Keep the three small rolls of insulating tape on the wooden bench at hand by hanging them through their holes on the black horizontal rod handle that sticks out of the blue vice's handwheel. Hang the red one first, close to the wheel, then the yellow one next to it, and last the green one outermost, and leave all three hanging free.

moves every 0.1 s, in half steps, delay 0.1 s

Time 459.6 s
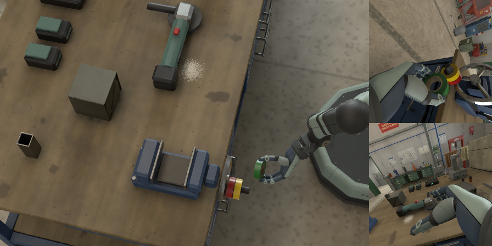C565 R552879551438538431425498566081t513490603i518589604m503590605r489590602e640842617 L533942411401493491499425566055t513495605i518428606m503427605r490432602e585859419

L482496430508488521500e481510521
L479494452505494516500e486512510
L487496475503498509500
L497496491501498504500
L501496498
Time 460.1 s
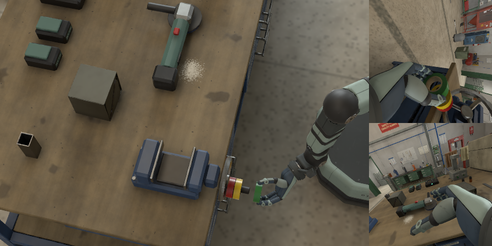C565 R552879551438538431425498566081t513490603i518589604m503590605r489590602e640842617 L530942395404478481506420560055t512495604i518428606m503427605r490432602e580861426

hold
hold
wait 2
L501498503
L499498502
hold
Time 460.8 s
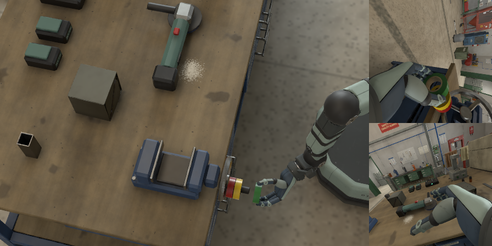C565 R552879551438538431425498566081t513490603i518589604m503590605r489590602e640842617 L529942395405477480506421560055t512495604i518428606m503427605r490432602e580861425

L502498501
hold
hold
L488498505500502500500
L472500508500504500500
L464500510t501482499m501506499
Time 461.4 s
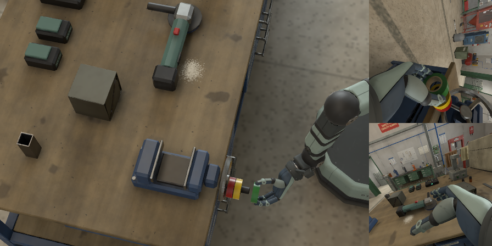C565 R552879551438538431425498566081t513490603i518589604m503590605r489590602e640842617 L527942396404477481507421560055t512495604i518428606m503427605r490432602e580861425

L466500508
L475502507
L486506504
hold
L501500503
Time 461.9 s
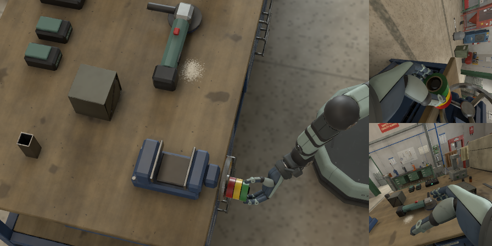C565 R552879551438538431425498566081t513490603i518589604m503590605r489590602e640842617 L520943397404477482507421560055t512496604i518428606m504427605r490433602e581864423

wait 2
Lt501486500i499507500m500504500
Lt500495500i500502500m500501500
Lt499500500i500499500m500499500
Lt500501500r500499500
Li500499500m500499500r500498500
Lt500501500i500499500m500499500
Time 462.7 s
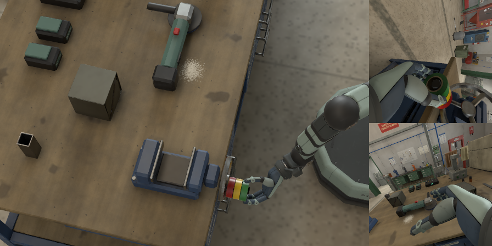C565 R552879551438538431425498566081t513490603i518589604m503590605r489590602e640842617 L520943397404478482507420560059t513498604i518427606m504426605r490432602e581864423

Lt500502500i500497500m500497500r500496500
Lt500506500i500493500m500493500r500491500
Lt500508500i500490500m500491500r500487500
Lt500508500i499492500m500490500r500485500
Li499494499
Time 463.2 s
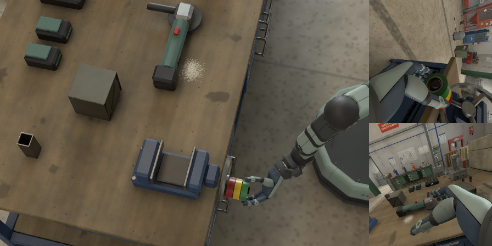C565 R552879551438538431425498566081t513490603i518589604m503590605r489590602e640842617 L520943397404478482507420560075t513505604i518417606m504418605r490421602e581864423

hold
L504498499
L525496495
L547490489e489484528
L574476485500502500500e482472553
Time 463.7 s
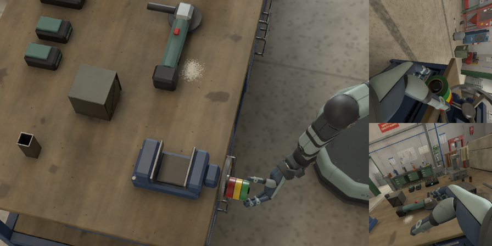C565 R552879551438538431425498566081t513490603i518589604m503590605r489590602e640842617 L523943396404478482507420560080t513508604i517416606m504413605r490413602e580863423

L590464480e472474577
L584458480
L566462483498498499500
L541472490
L523482493e482524536
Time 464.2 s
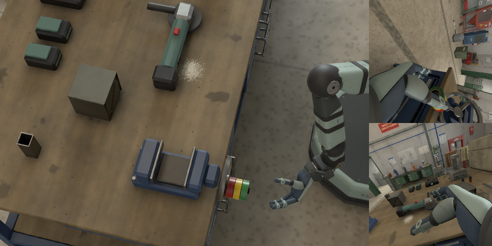C565 R552879551438538431425498567081t513490603i518589604m503590605r489590602e640842617 L542934392404478482507421561080t513508604i517417606m504413605r490413602e570863449

L512492495e491514510
Le499502497
L503498499499500502500
L502498501
hold
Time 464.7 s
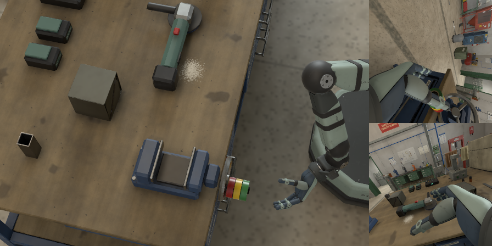C565 R552879551438538431425498566081t513490603i518589604m503590605r489590602e640842617 L544933391404478482507421561080t513508604i517417606m504413605r490413602e569866451

hold
hold
hold
hold
hold
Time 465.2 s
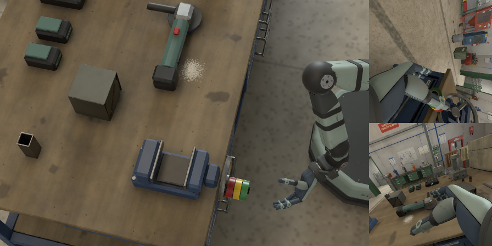C565 R552879551438538431425498566081t513490603i518589604m503590605r489590602e640842617 L543933391404478482507421561080t513508604i517417606m504413605r490413602e569865450

hold
hold
hold
hold
hold
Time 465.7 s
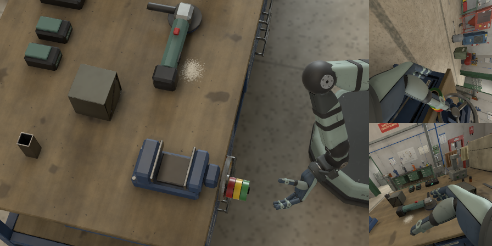C565 R552879551438538431425498566081t513490603i518589604m503590605r489590602e640842617 L543933391404478482507421561080t513508604i517417606m504413605r490413602e569865450

done
